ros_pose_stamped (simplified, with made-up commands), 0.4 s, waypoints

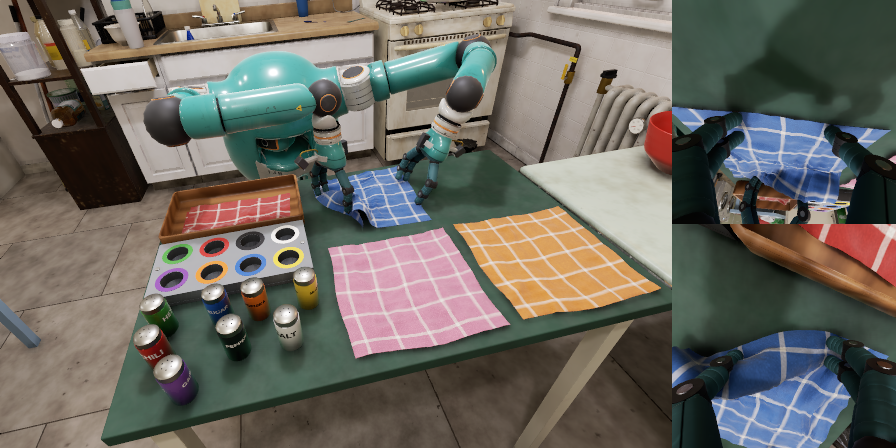R 443 88 19, 3 1 -100, -91 -40 -4, 90, tips 0 -54 146, 12 54 147, -12 52 147. L 451 280 19, -4 -42 -91, 100 0 -4, 89, tips 0 54 145, 12 -53 147, -12 -52 147. Base. Camera 1131 -19 480, -78 12 -61, 20 98 -6
right_pose: {position: {x: 0.4432, y: 0.0884, z: 0.0188}, orientation: {x: -0.838, y: 0.545, z: -0.011, w: 0.014}}
right_gripper: {position: 0.0902}
right_thumb: {thumb_x: 0.0000, thumb_y: -0.0544, thumb_z: 0.1455}
right_index: {index_x: 0.0115, index_y: 0.0536, index_z: 0.1467}
right_middle: {middle_x: -0.0115, middle_y: 0.0520, middle_z: 0.1467}
left_pose: {position: {x: 0.4512, y: 0.2802, z: 0.0190}, orientation: {x: 0.688, y: 0.693, z: -0.167, w: 0.136}}
left_gripper: {position: 0.0894}
left_thumb: {thumb_x: 0.0000, thumb_y: 0.0537, thumb_z: 0.1453}
left_index: {index_x: 0.0115, index_y: -0.0532, index_z: 0.1466}
left_middle: {middle_x: -0.0115, middle_y: -0.0525, middle_z: 0.1467}
base: {forward: 0.0000, left: 0.0000, turn_left: 0.000}

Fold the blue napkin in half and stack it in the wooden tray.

right_pose: {position: {x: 0.4442, y: 0.0888, z: 0.0140}, orientation: {x: -0.839, y: 0.544, z: 0.004, w: -0.007}}
right_gripper: {position: 0.0901}
right_thumb: {thumb_x: 0.0000, thumb_y: -0.0544, thumb_z: 0.1456}
right_index: {index_x: 0.0115, index_y: 0.0506, index_z: 0.1467}
right_middle: {middle_x: -0.0115, middle_y: 0.0549, middle_z: 0.1466}
left_pose: {position: {x: 0.4510, y: 0.2801, z: 0.0164}, orientation: {x: 0.689, y: 0.692, z: -0.164, w: 0.139}}
left_gripper: {position: 0.0902}
left_thumb: {thumb_x: 0.0000, thumb_y: 0.0539, thumb_z: 0.1452}
left_index: {index_x: 0.0115, index_y: -0.0532, index_z: 0.1474}
left_middle: {middle_x: -0.0115, middle_y: -0.0528, middle_z: 0.1467}
base: {forward: 0.0000, left: 0.0001, turn_left: 0.000}
